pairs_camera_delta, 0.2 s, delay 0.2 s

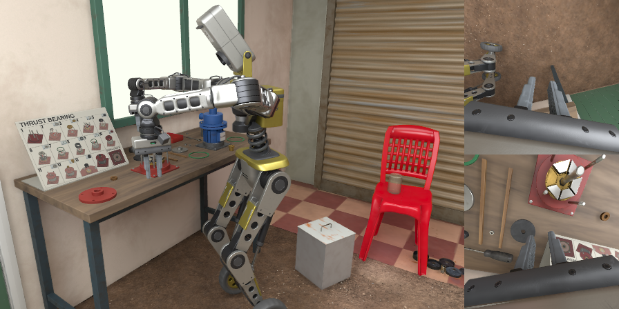R -438 -125 1753, 5 97 22, -13 23 -96, 24. L -246 60 1149, 0 95 31, -91 13 -39, 24. Base. Camera 591, 0 -95 -31

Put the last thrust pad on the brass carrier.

R: position x=-63 y=+14 z=+79 rotation rx=+3.2 ry=+29.6 rz=+10.8 | L: position x=+0 y=+0 z=+0 | base forward=+0 left=+0 turn_left=+0.0
